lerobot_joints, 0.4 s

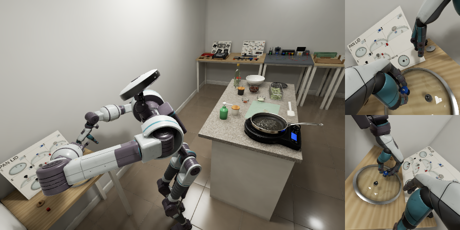R joints 33 64 -9 124 59 -70 15, 599 -354 957, -1 0 -100, 94 35 -1, 119, tips 21 -14 152, 30 130 154, 6 130 154. L joints 120 13 -115 102 52 -49 77, 677 -191 919, 0 0 -100, -85 53 0, 16, tips 21 -38 153, 34 -77 155, 9 -73 153. Torso joints 479. Base. Camera 161 872 1861, -21 -82 -54, -95 31 -10
{"right_j1.pos": 32.7, "right_j2.pos": 63.7, "right_j3.pos": -9.5, "right_j4.pos": 124.2, "right_j5.pos": 59.2, "right_j6.pos": -69.9, "right_j7.pos": 15.5, "right_grip.pos": 100, "right_thumb_x.pos": 21.3, "right_thumb_y.pos": -13.7, "right_thumb_z.pos": 151.9, "right_index_x.pos": 29.9, "right_index_y.pos": 129.6, "right_index_z.pos": 153.6, "right_middle_x.pos": 5.7, "right_middle_y.pos": 130.3, "right_middle_z.pos": 154.5, "left_j1.pos": 119.7, "left_j2.pos": 12.9, "left_j3.pos": -115.4, "left_j4.pos": 101.6, "left_j5.pos": 51.7, "left_j6.pos": -49.5, "left_j7.pos": 77.0, "left_grip.pos": 14, "left_thumb_x.pos": 20.8, "left_thumb_y.pos": -38.2, "left_thumb_z.pos": 152.8, "left_index_x.pos": 33.6, "left_index_y.pos": -77.0, "left_index_z.pos": 154.9, "left_middle_x.pos": 8.7, "left_middle_y.pos": -73.1, "left_middle_z.pos": 152.9, "t1.pos": 479.4, "forward.pos": 0.0, "left.pos": 0.0, "turn_left.pos": 0.0}

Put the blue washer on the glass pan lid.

{"right_j1.pos": 32.8, "right_j2.pos": 63.7, "right_j3.pos": -9.5, "right_j4.pos": 124.1, "right_j5.pos": 59.2, "right_j6.pos": -69.9, "right_j7.pos": 15.4, "right_grip.pos": 100, "right_thumb_x.pos": 21.2, "right_thumb_y.pos": -13.5, "right_thumb_z.pos": 151.9, "right_index_x.pos": 30.0, "right_index_y.pos": 129.5, "right_index_z.pos": 153.6, "right_middle_x.pos": 5.7, "right_middle_y.pos": 130.2, "right_middle_z.pos": 154.5, "left_j1.pos": 119.1, "left_j2.pos": 12.9, "left_j3.pos": -115.5, "left_j4.pos": 101.3, "left_j5.pos": 51.1, "left_j6.pos": -49.4, "left_j7.pos": 77.1, "left_grip.pos": 1, "left_thumb_x.pos": 23.1, "left_thumb_y.pos": -45.7, "left_thumb_z.pos": 151.3, "left_index_x.pos": 32.4, "left_index_y.pos": -69.3, "left_index_z.pos": 152.7, "left_middle_x.pos": 8.7, "left_middle_y.pos": -73.4, "left_middle_z.pos": 152.9, "t1.pos": 479.4, "forward.pos": 0.1, "left.pos": 0.0, "turn_left.pos": 0.0}
